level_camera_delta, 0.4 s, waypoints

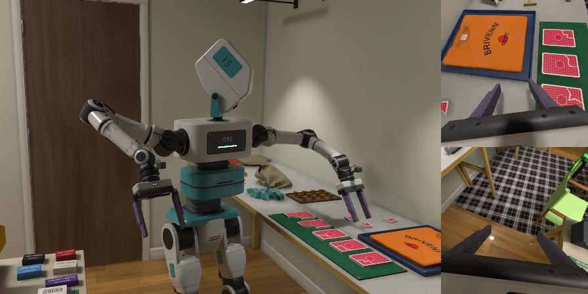R -175 499 1283, 33 82 -47, -82 1 -57, 128. L 627 586 1691, 29 85 -43, -82 -1 -58, 77. Base. Camera 664, 0 17 99, 100 -2 0

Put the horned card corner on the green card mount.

R500500500 L559525592502461501503 B500500500
